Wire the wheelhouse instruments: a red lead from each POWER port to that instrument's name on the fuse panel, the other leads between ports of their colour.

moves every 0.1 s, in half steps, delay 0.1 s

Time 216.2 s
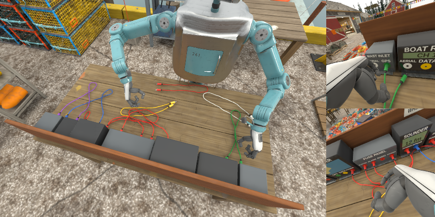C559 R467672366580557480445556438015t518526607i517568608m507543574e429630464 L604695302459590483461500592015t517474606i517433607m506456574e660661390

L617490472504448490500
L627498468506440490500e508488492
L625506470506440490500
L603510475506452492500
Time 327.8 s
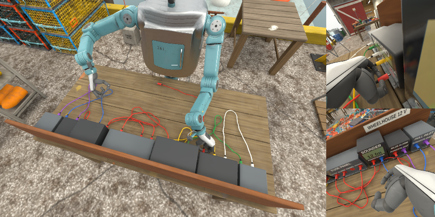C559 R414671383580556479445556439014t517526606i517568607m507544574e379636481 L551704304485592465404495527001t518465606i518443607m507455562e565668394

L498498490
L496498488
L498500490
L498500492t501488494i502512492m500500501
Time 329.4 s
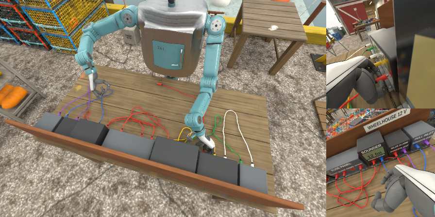C559 R414671383580556479445556438014t517526606i517568607m507544574e379637481 L550704300484589457404495526001t515464605i518442608m507455563e564668394

hold
L488492486
hold
hold
L496496494t504485492i504517490e512498496
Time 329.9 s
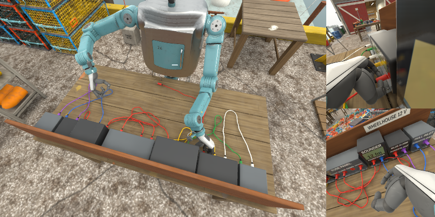C559 R414671383580556479444556438014t517526606i517568607m507544574e379636481 L550704300483588455403495526000t515464605i518442608m507455563e564668394

L500498502t501495498i501506498e522502501
L500498504t500501500i500499500e516500503
L498500502500502500500t500501500
Lt500502500i500499499
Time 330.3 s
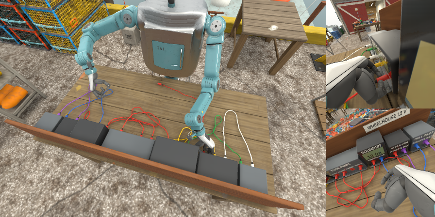C559 R414671383580556479444556439014t517526606i517568607m507544574e379636481 L550703300482587454404494527002t515465605i518440609m507455563e567668394

L500500500t500503500i500499499
L502494504t500507500i499494499m500501502
L504482510t501509501i499492499m500501506
L507466524500502500500t501505501
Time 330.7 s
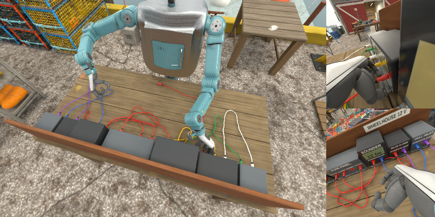C559 R414672383580556479445556439014t517526606i517568607m507544574e379636481 L550702301482587454404495527009t515470605i518436608m507456564e568668394

L513456540500506500500t502502501i500498500m500500506
L524462559500522500500m500500506
L535474575500540498500
L545488586500558496500e627518582
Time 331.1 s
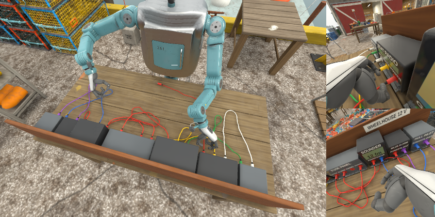C559 R414672383580556479445556439014t517526606i517568607m507544574e379636481 L555694313476587457409495542015t517474606i517432607m507456573e580673404

L547498590502572496500m500500501e647496591
L547502592502578496500e655468597
L547502594500578498500e653440597
L547500594500578498500e647410593
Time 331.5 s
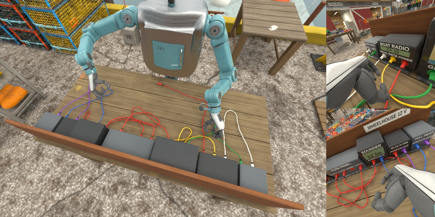C559 R414671383580556479445556439014t517526606i517568607m507544574e379636481 L564694333460588475443497582015t517474606i517432607m507456574e612668424

L547500592500576498500e633382583
L543502590498576500500e602382573
L541504587498574500500e572394562
L541506579498568500500e553400542
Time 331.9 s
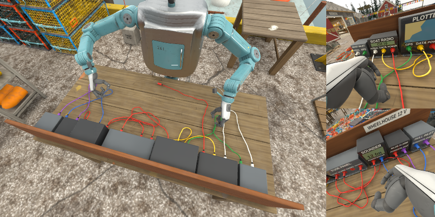C559 R414671383580556479445556439014t517526606i517568607m507544574e379637481 L572695351454589496489499599015t517474606i517432607m507456574e634645440

L540508571498562500500e537410523
L536508561498554500500
L530506549498544498500
L521504537498532500500
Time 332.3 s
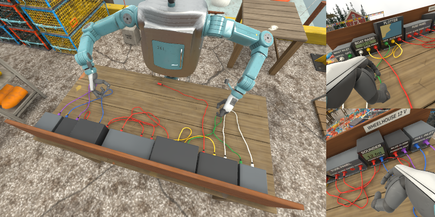C559 R414671383580556479445556439014t517526606i517568607m507544574e379636481 L581696368458589515534500594015t517474606i517432607m507456574e639633445

L509502518500516500500
L502502506
hold
hold
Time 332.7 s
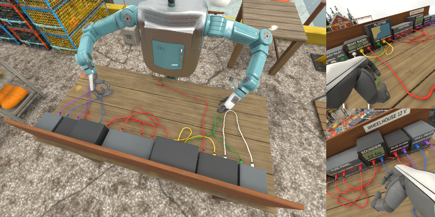C559 R414672383580556479445556439014t517526606i517568607m507544574e379636481 L582696370459589518541501591014t517474606i517432607m507456574e638634447

hold
B498496500
B495488500
B492479500
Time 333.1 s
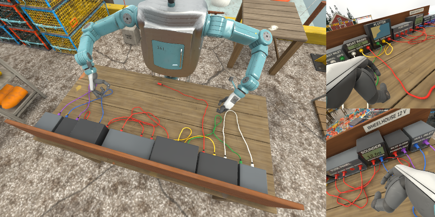C559 R412671384580557479444556439014t517526606i517568607m507544574e378636482 L580697371458589518541500591014t517474606i517432607m507456574e636634448

B489470500
B487461500
B484454500
B481449500
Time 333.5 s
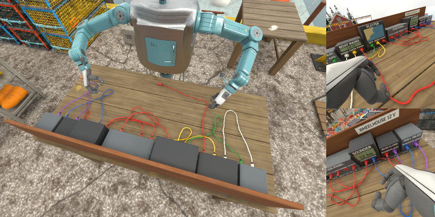C559 R395672396580557479444556439014t517526606i517568607m507544574e363636492 L563697383459589518541500591014t517474606i517432607m507456574e622634458

B479444500
B479440500
B478438501
B478438501
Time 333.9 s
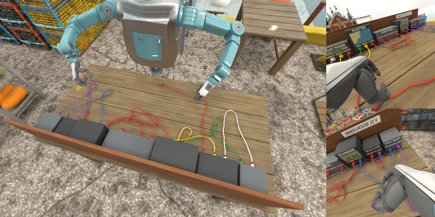C559 R371672412580556480445556439014t517526606i517568607m507544574e340636509 L539697400459589518540500591014t517474606i517432607m507456574e599634474

B478440500
B479442500
B480445500
B482451500
